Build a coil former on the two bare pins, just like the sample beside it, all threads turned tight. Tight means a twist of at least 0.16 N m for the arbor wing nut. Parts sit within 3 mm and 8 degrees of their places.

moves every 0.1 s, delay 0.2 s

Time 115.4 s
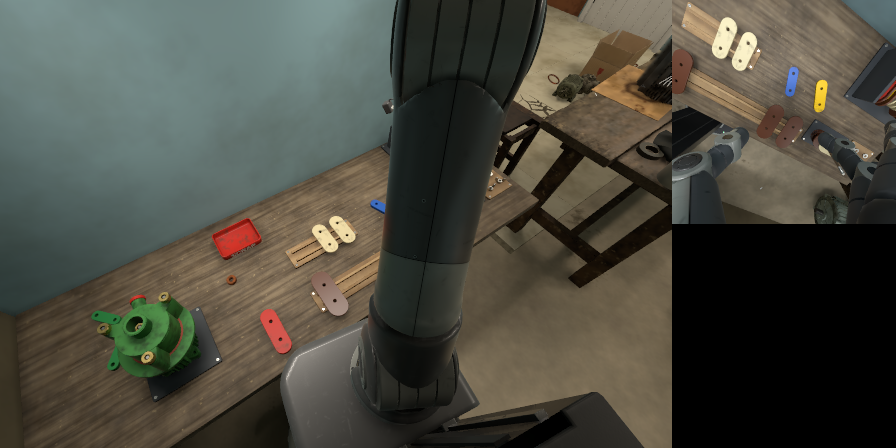C555 R548642400501600501546498589094t500440676i530625657m500557678r470623659e523528315 E477555

R441487477499485501500
R441488477499485500500
R441490477499485500500
R441492478499485501500
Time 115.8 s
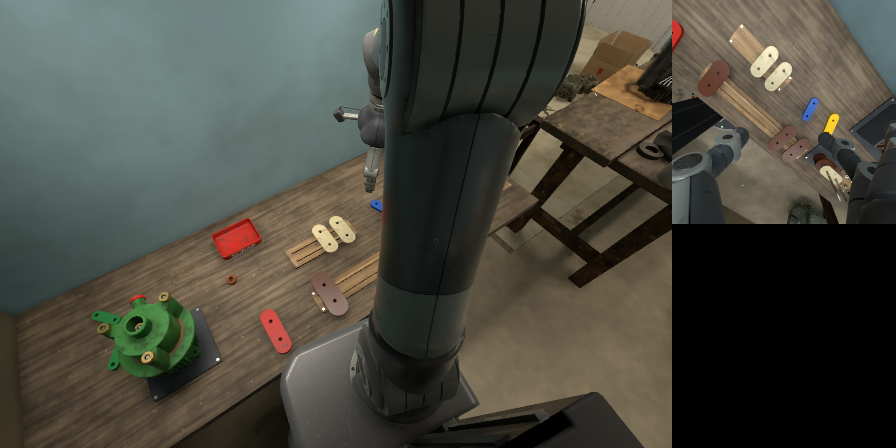C555 R524638391501600501527498596094t500440676i530625657m500557678r470623659e519523301 E477555

R440494478499485501500
R440497477499485501500
R440499476500485501500
R441499477500485501500
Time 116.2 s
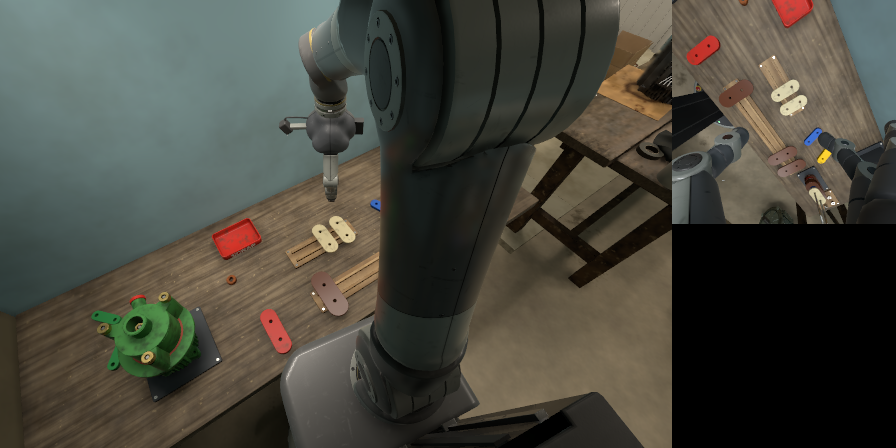C555 R494633380501600501500499600094t500440676i530625657m500557678r470623659e517522293 E477555

R441499477500484500500
R440500477499484500500
R440501477499485501500
R441501477500485501500
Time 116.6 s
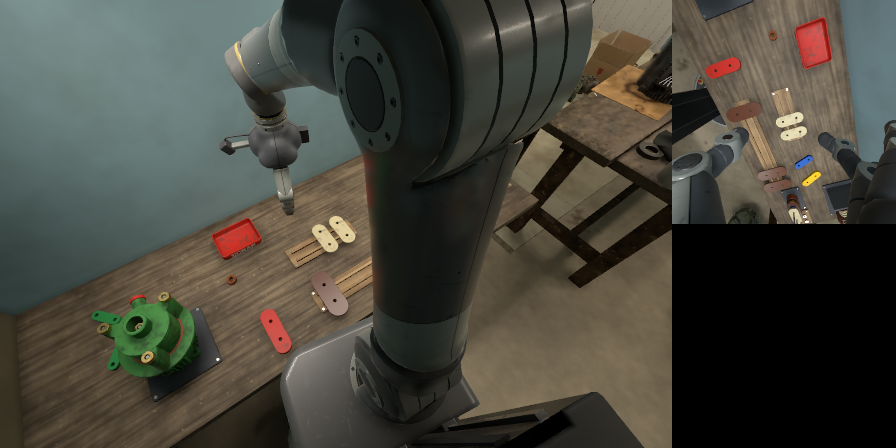C555 R468633370501600501476499597094t500440676i530625657m500557678r470623659e513522292 E477555

R441500477500485501500
R440499477500485501500
R440500477500485501500
R441500477500485501500
